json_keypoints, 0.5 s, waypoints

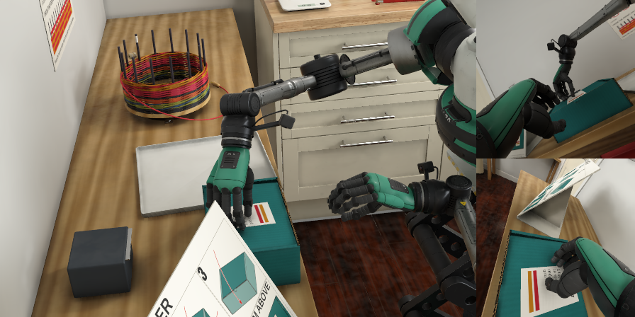R 545 37 104, -9 9 -99, 44 89 5, 31, tips 15 24 124, 21 70 125, 4 69 125, -13 70 121, -28 73 109. L 352 42 104, 82 -9 -57, -57 -1 -82, 32, tips 15 -24 125, 21 -70 126, 4 -70 125, -12 -71 121, -28 -73 109. Base. Camera 607 1091 856, -5 -86 -51, -99 9 -6
{"right": {"points": [555.7, 26.1, 222.7, 534.2, 14.8, 102.5, 556.7, 60.0, 104.9], "thumb": [15.2, 23.8, 123.9], "index": [20.7, 70.0, 125.4], "middle": [3.7, 68.6, 124.6], "ring": [-12.7, 70.2, 121.5], "little": [-27.8, 72.6, 109.5]}, "left": {"points": [254.0, 53.6, 171.8, 337.5, 42.4, 82.6, 366.9, 42.6, 125.0], "thumb": [14.8, -23.7, 124.6], "index": [20.7, -70.0, 125.5], "middle": [4.3, -70.3, 125.5], "ring": [-12.2, -70.6, 121.3], "little": [-27.6, -72.5, 109.3]}, "base": [0.0, 0.0, 0.000]}

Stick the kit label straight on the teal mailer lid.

{"right": {"points": [553.5, -4.1, 266.8, 517.1, -27.0, 145.5, 565.2, 52.8, 151.9], "thumb": [15.1, 2.6, 124.8], "index": [20.7, 90.7, 125.5], "middle": [3.7, 93.0, 125.6], "ring": [-12.7, 90.9, 121.6], "little": [-26.7, 90.0, 108.6]}, "left": {"points": [293.3, 12.1, 135.3, 369.7, 9.6, 39.2, 402.3, 9.8, 78.8], "thumb": [14.6, -23.5, 124.6], "index": [20.6, -70.1, 125.5], "middle": [4.3, -70.4, 125.4], "ring": [-12.2, -70.6, 121.2], "little": [-27.7, -72.0, 109.3]}}
